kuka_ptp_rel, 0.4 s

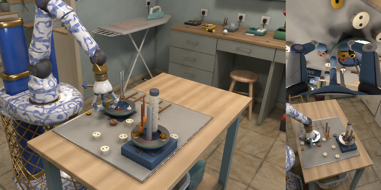R joints -13 11 4 131 -3 33 -62, 402 97 891, 11 1 -99, 15 99 3, 35, tips 0 -26 132, 23 11 132, -22 12 132. Torso joints 486. Base. Camera 1228 -717 1538, -53 72 -45, 80 60 1

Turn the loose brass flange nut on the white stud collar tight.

PTP_REL {A1 -3.08, A2 -0.93, A3 1.08, A4 1.20, A5 -1.06, A6 -0.14, A7 5.03}
GRIP(35.3)
